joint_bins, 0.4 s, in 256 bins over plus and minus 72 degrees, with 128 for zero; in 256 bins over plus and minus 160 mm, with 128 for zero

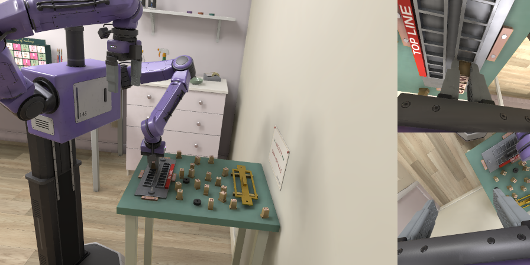R joints 158 38 59 99 98 125 -173, 392 -163 452, 0 0 -100, 0 100 0, 94. L joints 109 23 51 122 72 87 -5, 326 131 40, -12 32 -94, -93 -36 0, 18. Torso joints 830. Base. Camera 906 -857 666, -34 86 -38, 91 40 10

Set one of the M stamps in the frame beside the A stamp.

128 128 128 128 128 128 128 255 128 128 128 128 128 128 128 84 128 128 128 128
